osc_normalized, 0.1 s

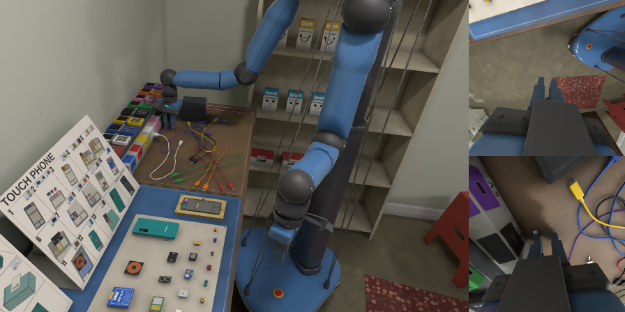R 486 -396 20, 1 -1 -100, -85 53 -1, 21. L 324 468 112, 0 0 -100, -72 -70 0, 13. Base. Camera 649 984 792, -27 -79 -55, -96 28 8

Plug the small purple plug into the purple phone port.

[-0.023, 0.016, 0.000, 0.000, 0.000, 0.000, 0.56, 0.000, 0.000, 0.000, 0.000, 0.000, 0.000, 0.72, 0.000, 0.000, 0.000]
